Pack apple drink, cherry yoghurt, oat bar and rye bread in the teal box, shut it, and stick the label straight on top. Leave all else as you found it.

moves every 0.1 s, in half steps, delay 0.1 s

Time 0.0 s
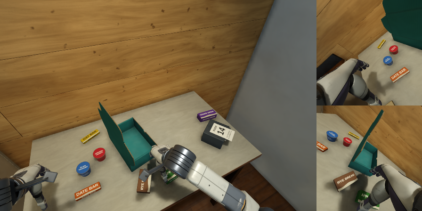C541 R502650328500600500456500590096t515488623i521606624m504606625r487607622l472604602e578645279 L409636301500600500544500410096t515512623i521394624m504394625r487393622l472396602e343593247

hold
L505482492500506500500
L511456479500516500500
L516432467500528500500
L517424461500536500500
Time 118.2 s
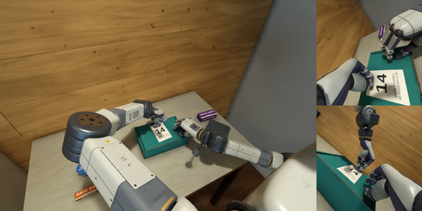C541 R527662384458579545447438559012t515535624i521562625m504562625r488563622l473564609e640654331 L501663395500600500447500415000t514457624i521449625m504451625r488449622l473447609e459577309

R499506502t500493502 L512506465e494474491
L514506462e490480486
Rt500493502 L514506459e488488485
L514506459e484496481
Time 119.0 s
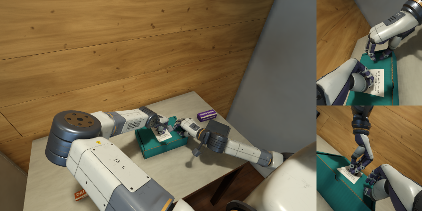C541 R527662384458579545447438558013t515534624i521562625m504562625r488563622l473564609e640654331 L507663380500600500447500415000t514457624i521449625m504451625r488449622l473447609e453572302

Rt499491501 L514504462e479522473
R500496500t499490502 L511494467t502494498i500505499m501501500e485508479
R502474501 L508480472t501498499i500503499m501500500e487488480
R510450504t500478500i500512500m500512500r500509500l500511500e505486529 L497464482t501504501i501498501m500495502r499495501l498496501
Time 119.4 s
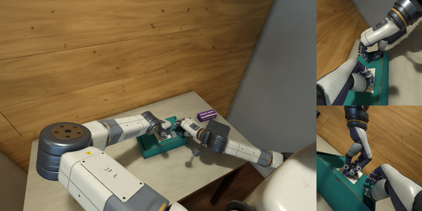C541 R527661384458579545447439559017t515529625i521562625m504562625r488563622l473564609e640653332 L510663373500600500447500415000t514457624i521448626m504450625r488449622l473447609e450574297

R521434504t501475498i500524500m500524500r500523500l499522500 L482456484t500524504i501477504m499475505r498475505l496480503
R533426504t501472498i500530501m500530501r500534500l500528498 L461446483t500542502i503452501m499456503r499453502l497457497
R541418506t500475498i500534499m500533500r500534500l499526495 L443432481t501547498i500450497m500456499r500452498l500460494
R540422508t500483498m500523499r500522499l500518493 L434426478t501535495m501471497r502468495l502474493
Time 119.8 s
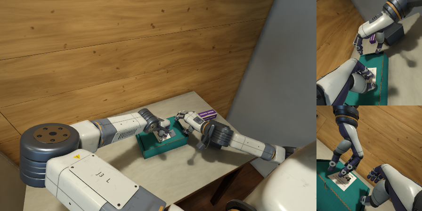C541 R531649385458579545447438559063t515505625i521583626m504583626r488584623l472585609e643651337 L506654369500600500447500415034t514478628i522429629m503428630r486426627l469427612e447569292

R535434505r500511499l500511495 L432424477t501517496i498482496m501483497l503490495e473470429
R523456505 L437432477m500491498r501495499l502493496e480478438
R511480502t500499500l500502499 L449442483l501493496e483486445
Rl500501500 L467462489e491494466
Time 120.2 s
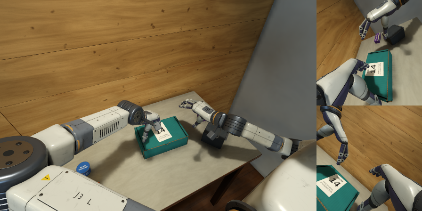C541 R538636386458579545447438559096t515488623i521604625m504606625r488606622l472604602e647646343 L493639365500600500447500415096t515511623i521396625m504396626r488394622l472402605e441563278

L483482497e497496486
hold
Ll499498499
hold
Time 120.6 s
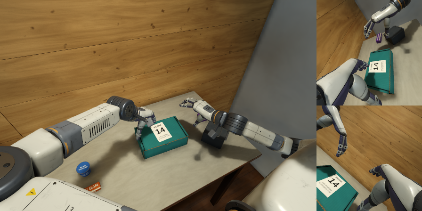C541 R538635387458579545447438559096t515488623i521604625m504606625r488607622l472603603e648645343 L488634363500600500447500415096t515512623i521394624m504394625r488393622l473397603e440562273

hold
R500500500
hold
R502500501
hold
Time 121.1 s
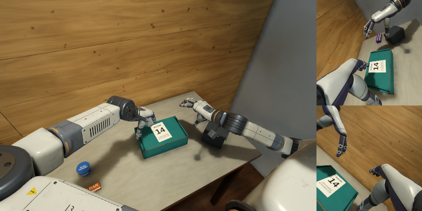C541 R538635387458579545447438559096t515488623i521604625m504606625r488607622l472603603e648645343 L488634363500600500447499415096t515512623i521394624m504394625r488393622l472396602e440562273

hold
hold
hold
hold
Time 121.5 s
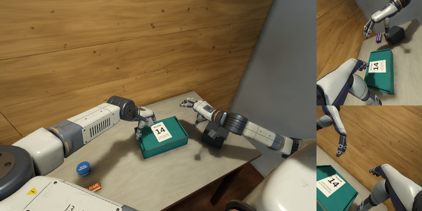C541 R538635387458579545447438559096t515488623i521604625m504606625r488607622l472603603e648645343 L488634363500600500447499415096t515512623i521394624m504394625r488393622l472396602e440562273

hold
hold
hold
hold
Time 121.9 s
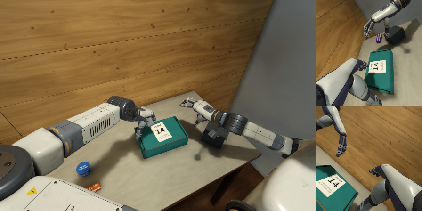C541 R538635387458579545447438559096t515488623i521604625m504606625r488607622l472603603e648645343 L488634363500600500447499415096t515512623i521394624m504394625r488393622l472396602e440562273

hold
hold
hold
hold
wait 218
done
